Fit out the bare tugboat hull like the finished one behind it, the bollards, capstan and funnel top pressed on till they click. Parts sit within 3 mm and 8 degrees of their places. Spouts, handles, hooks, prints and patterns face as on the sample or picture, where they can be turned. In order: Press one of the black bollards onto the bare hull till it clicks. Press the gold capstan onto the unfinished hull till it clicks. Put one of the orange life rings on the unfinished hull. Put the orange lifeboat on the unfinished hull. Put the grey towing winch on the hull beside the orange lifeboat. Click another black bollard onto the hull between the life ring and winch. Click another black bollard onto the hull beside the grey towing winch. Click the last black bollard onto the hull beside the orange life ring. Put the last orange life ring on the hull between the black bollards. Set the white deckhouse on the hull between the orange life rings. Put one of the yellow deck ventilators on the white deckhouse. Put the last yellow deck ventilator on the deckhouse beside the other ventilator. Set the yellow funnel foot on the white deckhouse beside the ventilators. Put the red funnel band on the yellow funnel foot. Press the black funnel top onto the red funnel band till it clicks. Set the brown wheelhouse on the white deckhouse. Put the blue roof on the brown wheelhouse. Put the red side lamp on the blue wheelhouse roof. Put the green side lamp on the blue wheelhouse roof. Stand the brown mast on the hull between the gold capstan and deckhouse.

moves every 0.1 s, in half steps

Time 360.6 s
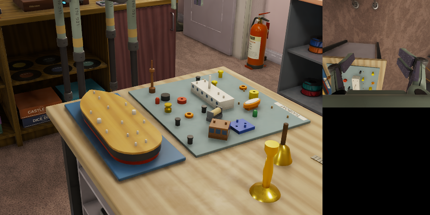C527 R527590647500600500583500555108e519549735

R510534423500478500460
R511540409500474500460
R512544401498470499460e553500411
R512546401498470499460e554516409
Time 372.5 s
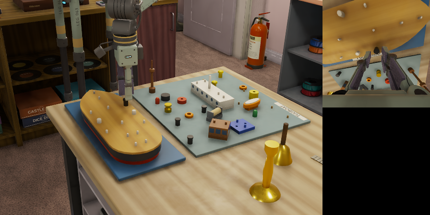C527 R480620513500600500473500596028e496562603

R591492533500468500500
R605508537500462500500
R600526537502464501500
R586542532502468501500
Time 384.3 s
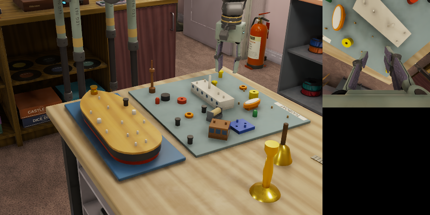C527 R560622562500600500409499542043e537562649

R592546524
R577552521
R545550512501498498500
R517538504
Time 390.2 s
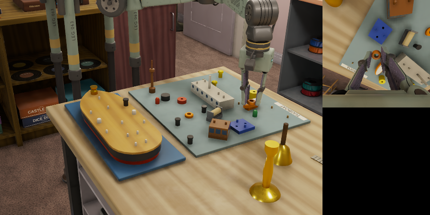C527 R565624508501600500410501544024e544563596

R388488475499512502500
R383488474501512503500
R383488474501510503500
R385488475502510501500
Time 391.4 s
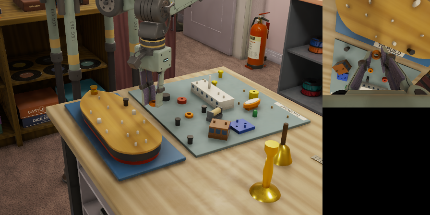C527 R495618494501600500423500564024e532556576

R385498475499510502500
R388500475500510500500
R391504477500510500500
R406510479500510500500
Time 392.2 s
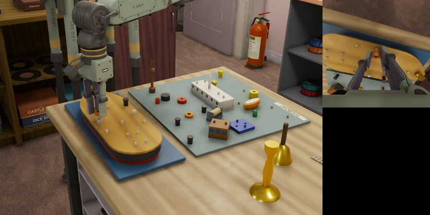C527 R461622487500600500431500572024e516558558

hold
hold
hold
hold
R499504497
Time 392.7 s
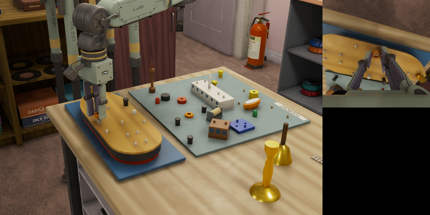C527 R461623487500600500431500572024e516558559

R499508497
R498510499
R500510500
R500510500
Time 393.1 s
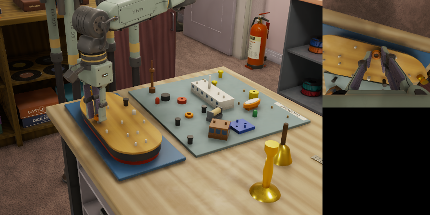C527 R461625487500600500431500572024e516559558

R500510500
R500510500
R500508500
R500508500
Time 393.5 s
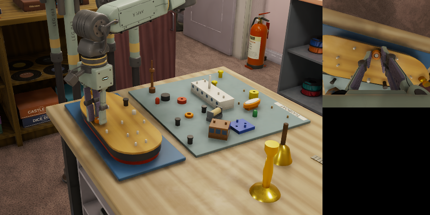C527 R461627487500600500431500572024e516560558

R500508500
R500506500
hold
hold
R500504500500500500513
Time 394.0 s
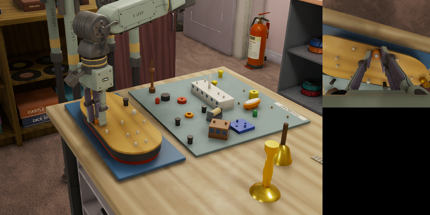C527 R461627487500600500431500572024e516560558

hold
hold
hold
hold
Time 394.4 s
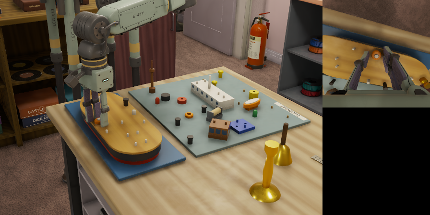C527 R461628487500600500431500572037e516560558

hold
R503492502
R511478505
R531470511500502500500
R558470521
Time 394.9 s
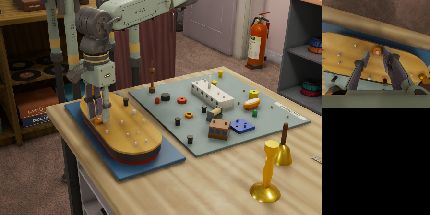C527 R463624488500600500431500573037e518559560

R583474530500502500508
R597478537500502500500
R599482538500504500500
R603488540
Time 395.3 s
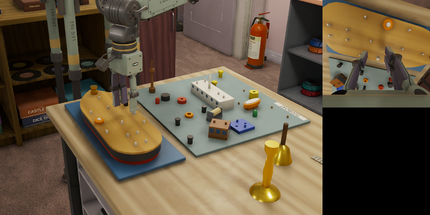C527 R479620493500600499432500574045e529556572

R604490539503504499500
R601492539
R604492539501504498500
R607494541
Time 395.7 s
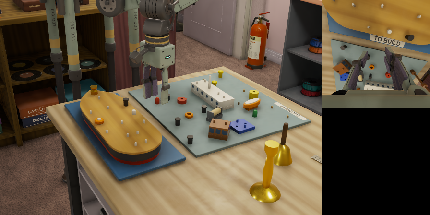C527 R503618502500600500435500576045e537556586

R607496541500502500500
R604498539500502500500
R604500539500504500500
R603500540
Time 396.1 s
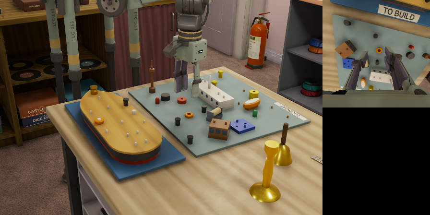C527 R525617510500600500436500577045e543557599

R605504540501504498500
R605506540
R604508539500504500500
R603510540
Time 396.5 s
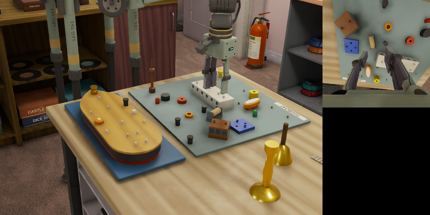C527 R546618519500600500438500579045e546559609

R601516539501502498500
R603522540501502498500
R594530535501504498500
R579538530
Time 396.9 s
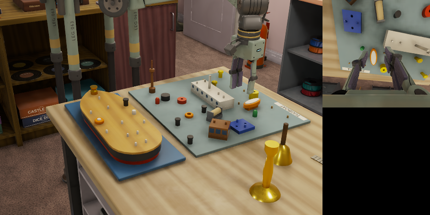C527 R567623527500600500440500580045e548563615

R550540518
R525540509
R508530503
hold
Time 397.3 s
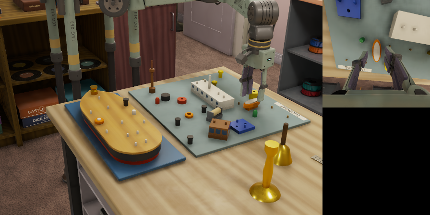C527 R574630529500600500440500580045e549567616

hold
hold
hold
R499516502500502500496
R499532502
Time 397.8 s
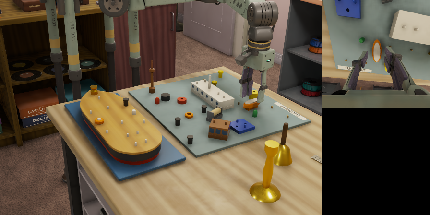C527 R574630529500600500440500580045e549568616

R499536502
R500528500
R500516500
hold
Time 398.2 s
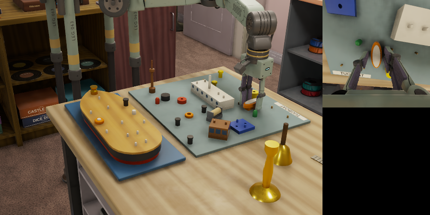C527 R574637529500600500441500581041e549571616

R500500500
R500500500500500500476
hold
R500500500
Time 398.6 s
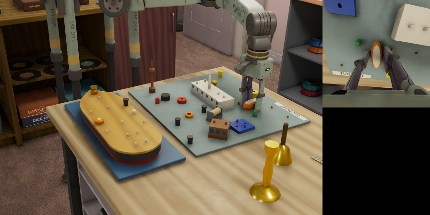C527 R574637529500600500441500581034e549571616

hold
hold
hold
hold
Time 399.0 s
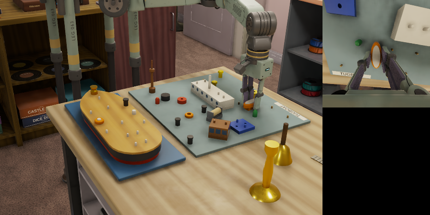C527 R574637529500600500441500581026e549571616

hold
R500496500
R498476499
R493452493
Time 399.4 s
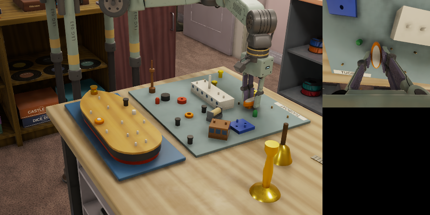C527 R573634529500600500441500581026e549570616

R475432479500502500500
R454428461
R435436446500504500500
R423448435
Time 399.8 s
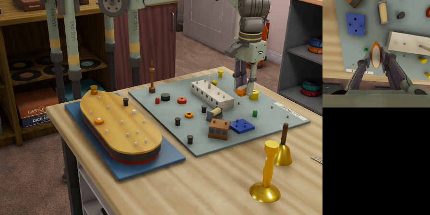C527 R563621521501600500443500582026e547563611

R419462430500504500500
R415470428499504502500
R414478427499504502500
R414484427500504500500
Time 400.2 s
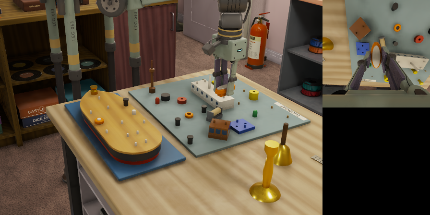C527 R548616508500600500444500583026e544559598

R410488425500506500500
R410490425
R412494426499504502500
R414496427500504500500
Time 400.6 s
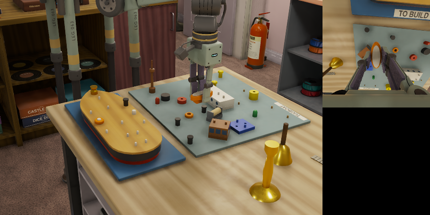C527 R528613491500600500447499585026e536558583

R410500425500504500500
R412502426498504499500
R412506426497504501500
R414508427498504499500
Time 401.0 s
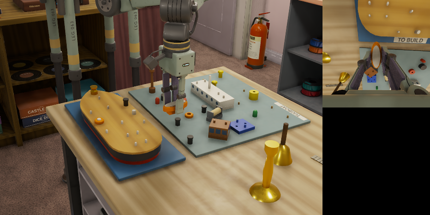C527 R510614476500600500450500586026e525559567

R410512425500504500500
R417516429498504499500
R428522439497504501500
R443528451
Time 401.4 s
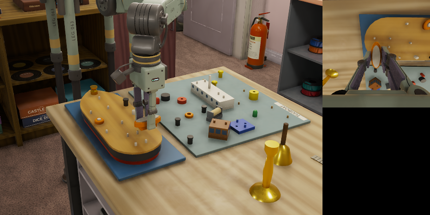C527 R493618462500600500452500588026e510563552

R466530471
R487528487
R499518497
hold
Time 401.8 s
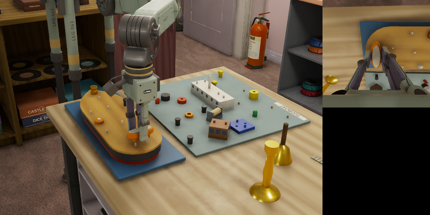C527 R490622460500600500452500588026e505566549

R500500500
hold
R500500500
R500504500
R500508500500502500500
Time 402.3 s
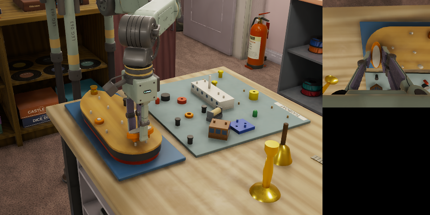C527 R490623460500600500452500588026e505566549

R500510500
R502510501
R502510501
R500512500
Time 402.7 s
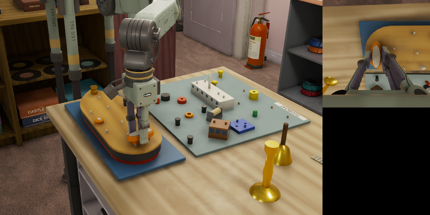C527 R490625460500600500453500588026e506567549

R498512499
R498512499
hold
R500502500500500500500
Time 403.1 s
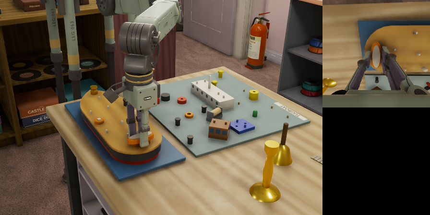C527 R490627460500600500453500588026e506568549

hold
hold
R498502499500500500513
hold
hold
